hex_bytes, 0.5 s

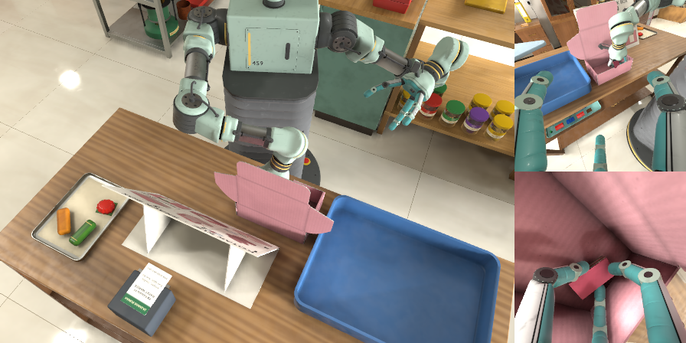R 16 1033 621, -33 92 -19, -91 -26 31, 35, tips 0 -27 146, 19 11 145, -24 13 146. L 378 814 774, -70 46 -54, -71 -37 61, 142, tips 0 82 147, 71 -41 147, -71 -41 147. Base. Camera 1060, 0 82 57, 100 0 0

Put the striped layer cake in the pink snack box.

86187668780181A807B2F80079F80E82E81C8007A884F816800800800800800800000800800800800800800800800800800800800
